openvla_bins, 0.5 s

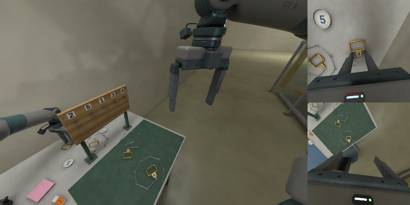R 125 3 339, 0 85 53, 97 -13 22, 128. L -607 285 743, 0 85 53, -100 -5 6, 42. Base. Camera 1450, 0 -85 -53

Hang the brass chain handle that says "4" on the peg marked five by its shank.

128 128 128 128 128 128 255 128 123 123 128 128 127 0 128 128 128
